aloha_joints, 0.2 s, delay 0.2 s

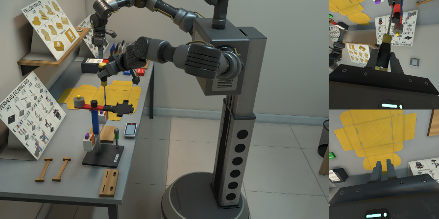R joints 118 28 -130 74 -72 31 140, 619 -340 298, 0 0 -100, 13 99 0, 15. L joints 131 55 -122 120 -30 -2 -63, 581 215 436, 60 -56 -57, 68 73 0, 33. Torso joints 772. Base. Camera 519 1489 1002, -13 -85 -50, -99 13 4
[2.284, 0.959, -2.127, 2.099, -0.515, -0.031, -1.102, 0.30, 2.053, 0.480, -2.266, 1.283, -1.248, 0.537, 2.441, 0.14, 0.772, 0.000, 0.000, 0.000]

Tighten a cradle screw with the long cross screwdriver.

[2.218, 0.979, -2.113, 1.933, -0.434, 0.315, -1.385, 0.00, 2.053, 0.479, -2.266, 1.283, -1.249, 0.537, 2.442, 0.14, 0.772, 0.000, 0.000, 0.000]
